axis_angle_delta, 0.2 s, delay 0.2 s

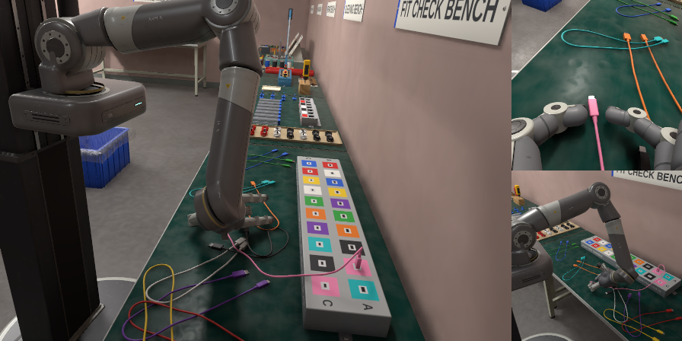R 421 38 765, -24 78 -58, 90 40 16, 21, tips 0 -24 157, 30 121 160, 0 21 160, -30 125 157. Base. Camera 689 -799 1280, -20 90 -39, 97 24 6

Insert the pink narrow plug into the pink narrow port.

position: 0.0 0.0 -0.4; rotation: -0.02 -0.95 -0.31 0.1; gripper: 2.0; thumb: 0.0 0.2 0.0; index: 0.0 0.4 -0.4; middle: 0.0 -0.2 0.0; ring: 0.0 0.0 0.0
base: 0.0 0.0 0.0
